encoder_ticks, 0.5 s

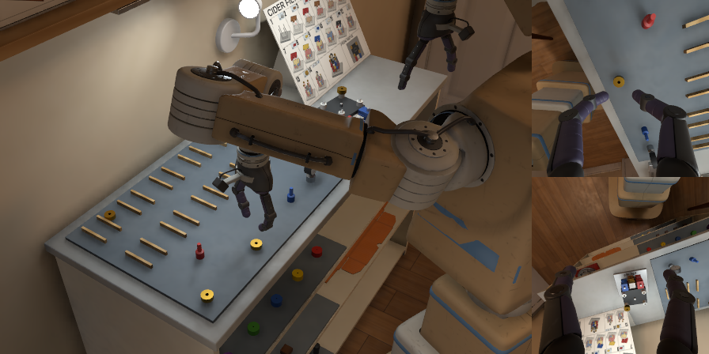R joints 132 10 -116 96 -69 38 84, 387 -134 267, 0 0 -100, 0 100 0, 126, tips 0 -74 146, 0 74 147. L joints 108 47 -120 112 -69 4 -21, 360 331 90, 0 0 -100, 99 12 0, 34, tips 0 26 146, 0 -25 146. Torso joints 503. Base. Camera -374 771 871, 66 -42 -62, -54 -84 0
3552,2161,733,3135,1265,2484,2999,126,0,-74,146,0,74,147,3276,2582,681,3317,1258,2094,1814,34,0,26,146,0,-25,146,503,0,0,2048

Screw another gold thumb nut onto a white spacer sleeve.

3552,2161,733,3135,1265,2484,3000,126,0,-74,146,0,74,147,3169,2563,663,3268,1330,2016,1786,34,0,26,146,0,-25,146,503,0,0,2048
